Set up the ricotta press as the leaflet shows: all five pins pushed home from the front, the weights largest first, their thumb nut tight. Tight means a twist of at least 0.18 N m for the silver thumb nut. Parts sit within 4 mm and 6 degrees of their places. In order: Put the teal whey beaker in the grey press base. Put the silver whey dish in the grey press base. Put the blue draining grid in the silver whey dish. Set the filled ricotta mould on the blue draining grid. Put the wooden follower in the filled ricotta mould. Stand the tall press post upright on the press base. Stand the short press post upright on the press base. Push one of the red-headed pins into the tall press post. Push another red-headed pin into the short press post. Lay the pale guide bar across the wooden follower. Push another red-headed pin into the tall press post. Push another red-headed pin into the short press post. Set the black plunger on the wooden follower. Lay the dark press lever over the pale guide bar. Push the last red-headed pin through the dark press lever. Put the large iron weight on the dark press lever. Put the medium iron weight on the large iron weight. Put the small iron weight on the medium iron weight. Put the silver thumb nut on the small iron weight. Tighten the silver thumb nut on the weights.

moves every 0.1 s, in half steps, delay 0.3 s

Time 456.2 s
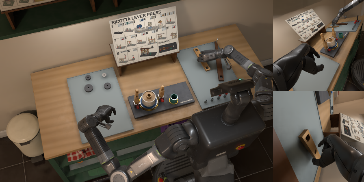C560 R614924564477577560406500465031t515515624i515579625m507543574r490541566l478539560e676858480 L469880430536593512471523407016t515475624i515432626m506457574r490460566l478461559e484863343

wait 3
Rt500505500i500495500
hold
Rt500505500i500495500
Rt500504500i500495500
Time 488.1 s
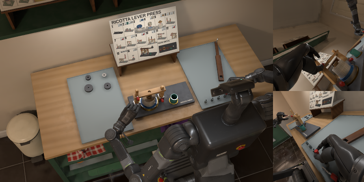C560 R644915492447557437423500564004t515533625i516561626m506543574r490540566l478540559e716838458 L502889451538535585453587485016t515475624i515431626m507456574r490460566l478461559e507884343

R498484501t503526489i505476489m500500497r500500497e507498490
R498466501m500500497r500500497l500500498e514490482
R499450498t503525490m500500497r500500497l500500498
R497434500m500500497r500500497l500500498
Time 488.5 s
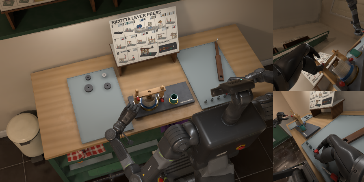C560 R644915492447557437423500564002t515534624i516558625m506543572r490540563l479540557e716838458 L502889451538535585453587485016t515475624i515431626m507456574r490460566l478461559e507884343

R494426499502498499500
R482426496506496498500m500500497r500501498l500501498
R464436489513492498500
R443450480521486494500m500500497r499501498l500501498
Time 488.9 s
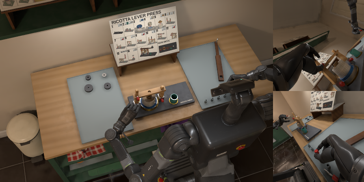C560 R644907492447557437423500564002t515534624i516558625m506544568r491540560l479540555e719834454 L502889451538535585453587485016t515475624i515431626m507456574r490460566l478461559e507884343

R429468475528482491500
R421482471533482491500
R419490471534480489500m500501499r500502499l500501499
R421494471534480489500
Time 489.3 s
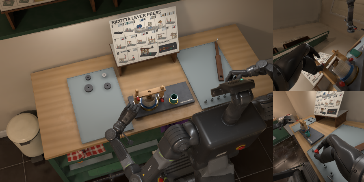C560 R638893489452564440420496560002t515534624i516558625m506544565r490541557l479541552e722828452 L502889451538535585453587485016t515475624i515431626m507456574r490460566l478461559e507884343

R424494472536480491500
R426496470534480492500
R426496470534480489500e471510541
R427496472534480489500e465512546
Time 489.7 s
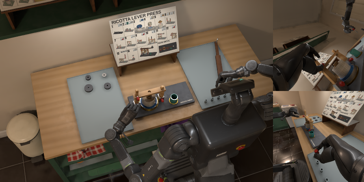C560 R623891484465580451412490546002t515534624i516558625m507545563r490542556l478542551e720830455 L502889451538535585453587485016t515475624i515431626m507456574r490460566l478461559e507884343

R427496472536480491500
R429498471536480491500
R430498472534480489500
R433496473534480489500
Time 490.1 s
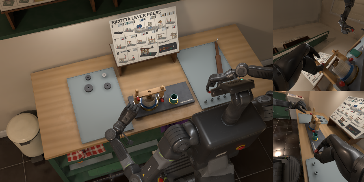C560 R609891478477592468406487530003t515534624i516558625m507545563r490543556l478542551e714833463 L502889451538535585453587485016t515475624i515431626m507456574r490460566l478461559e507884343

R431498471536480491500
R429498471536480491500
R430498472536482491500
R431498471536482491500
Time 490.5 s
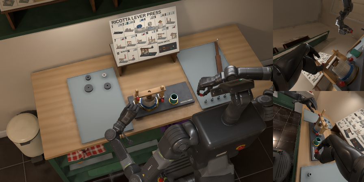C560 R595891473486598488402488513003t515534624i516558625m507545563r490543556l478542551e702838473 L502889451538535585453587485016t515475624i515431626m507456574r490460566l478461559e507884343

R430498470536480491500e392522543
R430498470534480489500
R429500471536480488500
R429500468534480489500
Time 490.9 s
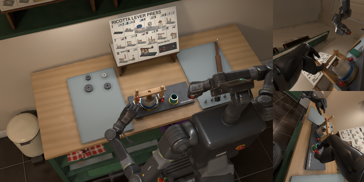C560 R581891468493599512400493497003t515534624i516558625m507545563r490543556l478542551e684845483 L502889451538535585453587485016t515475624i515431626m507456574r490460566l478461559e507884343

R426500468536480491500
R426500470534480489500
R426502478533480491500
R431500494527484493500e406482498
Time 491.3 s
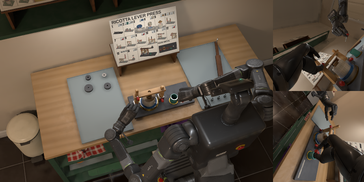C560 R566891462497594535402503483003t515534624i516558625m507545563r490543556l478542551e660848489 L501889451538535585453587485016t515475624i515431626m507456574r490460566l478461559e507884343

R444500515519488496500
R463498527513492498500
R482498526
R494498519
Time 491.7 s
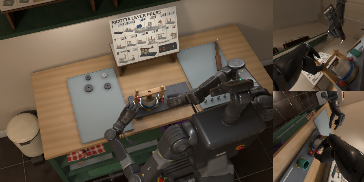C560 R551891458497584554405515472003t515534624i516558625m507545563r490543556l478542551e636847489 L501889451538535585453587485016t515475624i515431626m507456574r490460566l478461559e507884343

hold
hold
hold
hold
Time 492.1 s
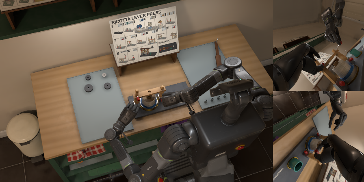C560 R545891463496581559406518470003t515534624i516558625m507545563r490543556l478542551e633845489 L501889451538535585453587485016t515475624i515431626m507456574r490460566l478461559e507884343

hold
R504500499
hold
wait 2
R501498502
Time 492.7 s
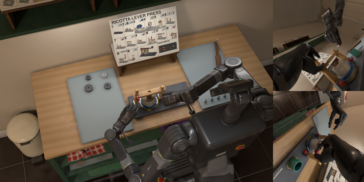C560 R545891463496581559406517469003t515534624i516558625m507545563r490543556l478542551e633845489 L501889451538535585453587485016t515475624i515431626m507456574r490460566l478461559e507884343

R501498504500502500500
R500496510
R498496511500502500500
R500498513500502500500
R498498511
R498498511t504526489
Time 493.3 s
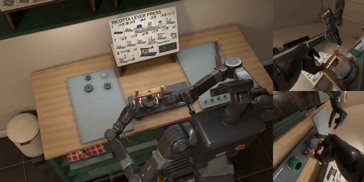C560 R545891464496581559406517470003t515534624i516558625m507545563r490543556l478542551e633845489 L501889451538535585453587485016t515475624i515431626m507456574r490460566l478461559e507884343

R498498511
R500500513
R500500513
R498498511
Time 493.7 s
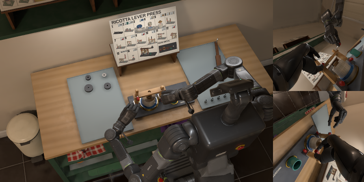C560 R545891466497581559406517471003t515534624i516558625m507545563r490543556l478542551e634844489 L501889451538535585453587485016t515475624i515431626m507456574r490460566l478461559e507884343

R498498511
R498498511
R498500511
R498498511
